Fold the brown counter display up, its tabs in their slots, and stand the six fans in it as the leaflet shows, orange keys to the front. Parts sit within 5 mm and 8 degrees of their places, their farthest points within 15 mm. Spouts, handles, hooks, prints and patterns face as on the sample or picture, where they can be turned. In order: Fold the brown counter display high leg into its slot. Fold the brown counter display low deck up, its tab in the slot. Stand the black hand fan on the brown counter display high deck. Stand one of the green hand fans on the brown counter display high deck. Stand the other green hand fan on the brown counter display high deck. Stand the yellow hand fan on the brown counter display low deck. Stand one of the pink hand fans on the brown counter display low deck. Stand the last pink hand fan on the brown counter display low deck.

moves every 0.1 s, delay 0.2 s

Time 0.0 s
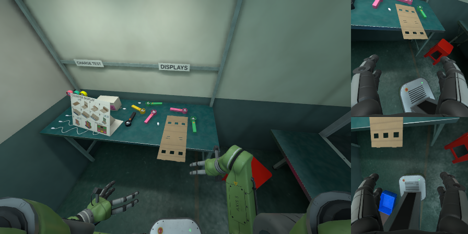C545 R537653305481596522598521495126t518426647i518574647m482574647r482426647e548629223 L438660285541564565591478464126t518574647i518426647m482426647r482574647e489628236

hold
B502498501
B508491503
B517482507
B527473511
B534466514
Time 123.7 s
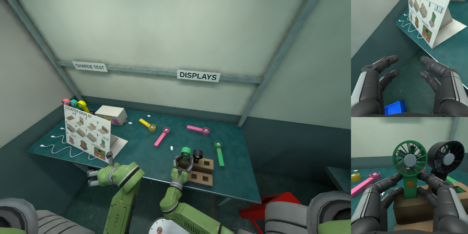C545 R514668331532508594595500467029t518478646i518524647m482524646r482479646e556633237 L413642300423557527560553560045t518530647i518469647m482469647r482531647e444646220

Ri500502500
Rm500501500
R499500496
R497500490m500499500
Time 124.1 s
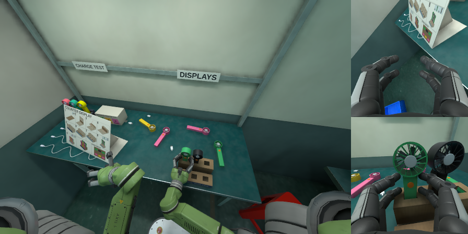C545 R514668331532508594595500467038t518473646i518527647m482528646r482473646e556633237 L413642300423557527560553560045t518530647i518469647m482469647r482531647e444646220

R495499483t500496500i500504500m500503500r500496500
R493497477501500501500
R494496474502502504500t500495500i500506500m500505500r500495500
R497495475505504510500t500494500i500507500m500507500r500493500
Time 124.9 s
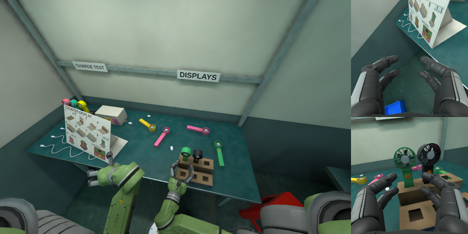C545 R512665316537506593591519462054t518465646i518535647m482535646r482465646e558634239 L413642300423557527560553560045t518530647i518469647m482469647r482531647e444646220

R524491494520515531500
R527490494521516531500
R530489495521518531500
R533489497522520531500
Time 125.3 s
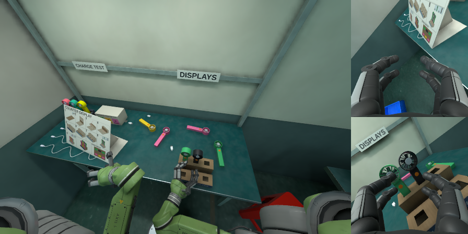C545 R521662313553502585565564458056t518465646i518536647m482536646r482464646e558637238 L413642300423557527560553560045t518530647i518469647m482469647r482531647e444646220

R535489498524521531500
R537489499525523531500
R537488501525525531500
R537489503526526532500
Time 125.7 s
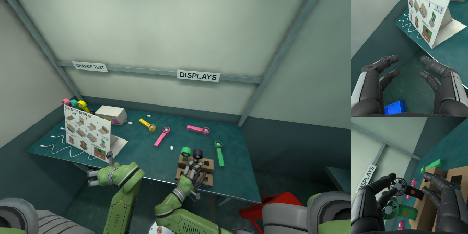C545 R535657311573505568518595473056t518465646i518536647m482536646r482464646e558638236 L413642300423557527560553560045t518530647i518469647m482469647r482531647e444646220

R536490505527527531500
R535491506526528530500
R533491508526529530500
R531492510526530529500
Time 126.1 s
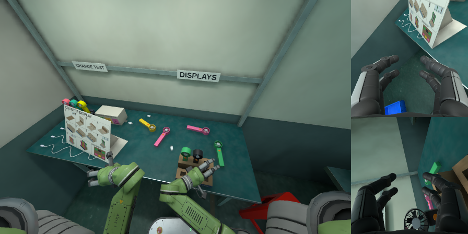C545 R551654311588521542472595512056t518465646i518536647m482536646r482464646e554638236 L413642300423557527560553560045t518530647i518469647m482469647r482531647e444646220

R529494513527531528500
R527495516527532527500e486487519 Le500501500
R525497518527532526500e490479521 Le500502500
R523499519528533525500e493476521 Le500502500
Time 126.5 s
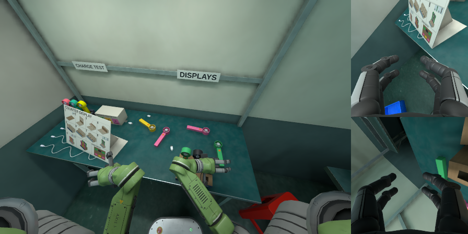C545 R563652315587546517454565561056t518465646i518536647m482536646r482464646e548636242 L413642300423557527560553560045t518530647i518469647m482469647r482531647e444646220

R520502520528534524500e496477522 Le500502501
R517504522527535522500e499479524 Le500502501
R514506523526535520500
R512508524525535518500
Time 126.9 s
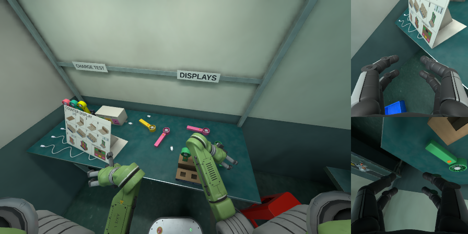C545 R572654323570571501478521595056t518465646i518536647m482536646r482464646e546627251 L413643300423557527560553560045t518530647i518469647m482469647r482531647e444648220

R509510524523537517500
R507512523521538517500
R505513523520539516500
R503514523519540515500
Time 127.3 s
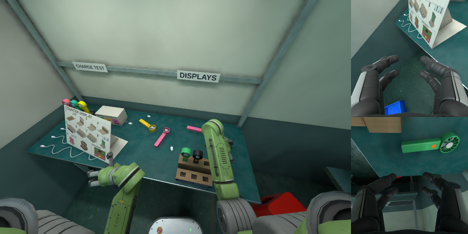C545 R576658333549587496530488595056t518465646i518536647m482536646r482464646e548622262 L413643300423557527560553560045t518530647i518469647m482469647r482531647e444648220

R502515522517542515500
R502516520515543516500
R501517518514542516500
R501518516512541515500e511501509
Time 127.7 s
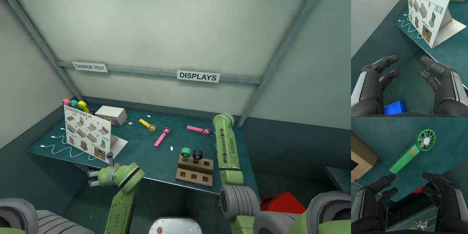C545 R576665342526596497580480557056t518465646i518536647m482536646r482464646e552617270 L413643300423557527560553560045t518530647i518469647m482469647r482531647e444648220

R500519513509536513500
R500520510507528511500
R500520506505518507500
R500520502503509504500
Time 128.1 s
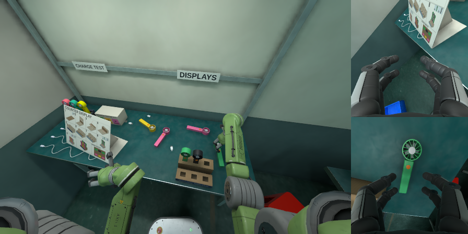C545 R576672349505600502600494503056t518465646i518536647m482536646r482464646e556617273 L413642300423557527560553560045t518530647i518469647m482469647r482531647e444648221

R500514501501503501500
R500506500500501500500
hold
hold
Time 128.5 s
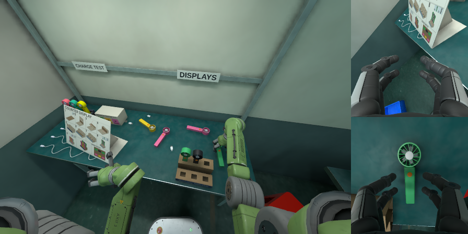C545 R576679351501600505599500490056t518465646i518536647m482536646r482464646e557619273 L413642300423557527560553560045t518530647i518469647m482469647r482531647e444648221

hold
hold
hold
R499499499
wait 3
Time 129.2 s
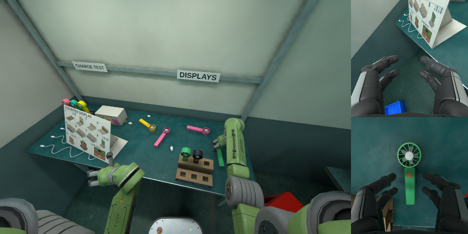C545 R576679351501600505599500490056t518465646i518536647m482536646r482464646e556619273 L413642300423557527560553560045t518530647i518469647m482469647r482531647e444648221

R500506500t500505500i500495500m500495500r500505500
R500513500
R501518500t500505500i500495500r500505500
R501519501501500500500t500503499i500495499m500495499r500505499
R501518501t500513497i500482496m500482496r500518496
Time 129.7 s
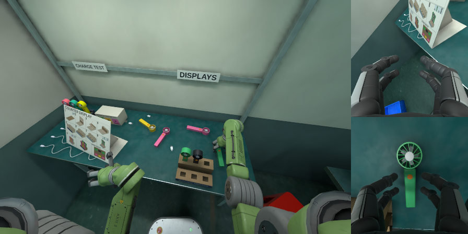C545 R576684351501600505599500490047t518469647i518532647m482532646r482468646e557621273 L413642300423557527560553560045t518530647i518469647m482469647r482531647e444648221

R500515501t500502500i500496500m500497500r500503500
R500509500t500498501i500503501m500503501r500497501
Ri500509502m500508502r500492502
Ri500505501
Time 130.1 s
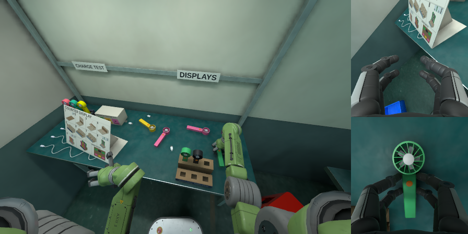C545 R577690352501600505599500490035t518474646i518525646m482525646r482475646e557623274 L413642300423557527560553560045t518530647i518469647m482469647r482531647e444648221

hold
Rt500502500i500497500m500498500r500503500
Rt500505500i500495500m500495500r500505500
Ri500495500
Rt500505500i500495500m500495500r500505500
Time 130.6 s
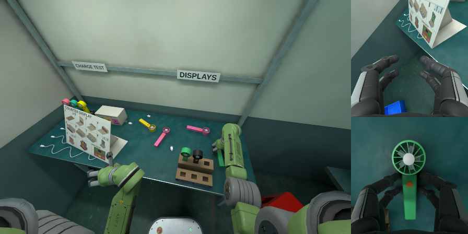C545 R577690352501600506599500490040t518472646i518528647m482529646r482472647e557623274 L413642300423557527560553560045t518530647i518469647m482469647r482531647e444648221

Rt500505500i500495500m500496500r500505500
Rt500505500i500495500m500496500r500505500
Rt500505500i500495500m500496500r500505500
Rt500499500i500499500m500501500r500502500
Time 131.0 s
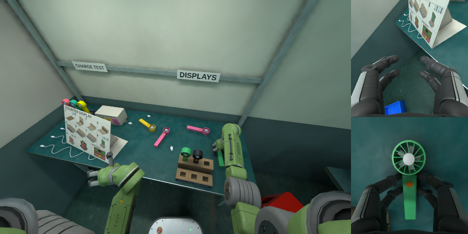C545 R577690352501600506599500490028t518478647i518523647m482523646r482478647e557623274 L413642300423557527560553560045t518530647i518469647m482469647r482531647e444648221

Rt500512495i500481492m500482493r500518493
Rt500525488i500464481m500465483r500534482
R500498499t500534481i500453470m500454472r500545471
R501491499501500501500i500455472m500456473
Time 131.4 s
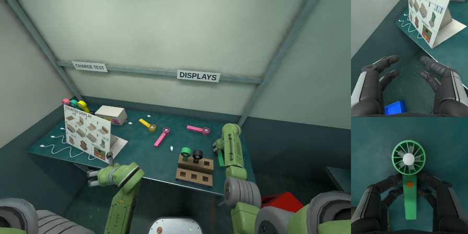C545 R576690352501600506599500490024t518480646i518520646m482521646r482481646e557623274 L413642300423557527560553560045t518530647i518469647m482469647r482531647e444648221

R503483498502500502500
R510474497505499504500r500543473
R519469496508498506500t500532483
R531466493513497508500
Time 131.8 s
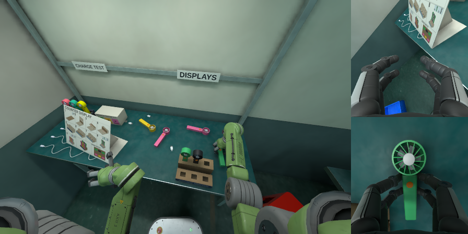C545 R578684351498600509599503490023t518481645i518520646m482520645r482481646e558622272 L413642300423557527560553560045t518530647i518469647m482469647r482531647e444648220

R541465491517497509500
R549466488520498509500
R553467486522498508500
R554469484523499506500
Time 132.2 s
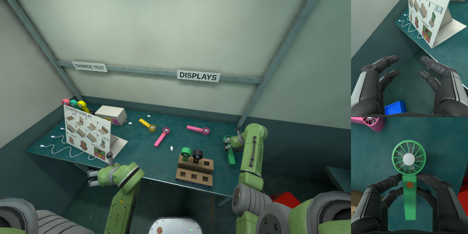C545 R594670349485594531599517497023t518481646i518520646m482520645r482481646e563620264 L413642300423557527560553560045t518530647i518469647m482469647r482531647e444648221

R553470483523501504500e516506485 Le500499500
R551472482523502502500
R549472481524503501500
R546474481524504500500
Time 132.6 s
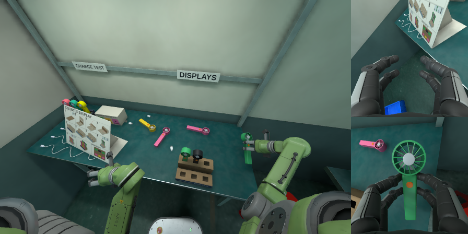C545 R616657343480577560597523503023t518481646i518520646m482520645r482481646e569622258 L413642300423557527560553560045t518530647i518469647m482469647r482531647e444648221

R542476482522504500500
R536479485519504499500
R528483488515504499500
R516490493509503499500
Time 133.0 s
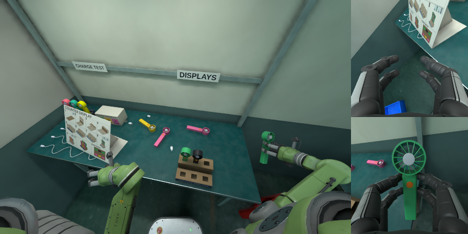C545 R634647336483555582597522505023t518481646i518520646m482520645r482481646e575623253 L413642300423557527560553560045t518530647i518469647m482469647r482531647e444648221

hold
hold
hold
hold
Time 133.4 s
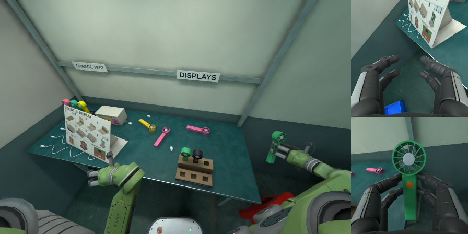C545 R638644335486548587598520505023t518481646i518520646m482520645r482481646e576624252 L413642300423557527560553560045t518530647i518469647m482469647r482531647e443648221

hold
R498499499
hold
R498499500
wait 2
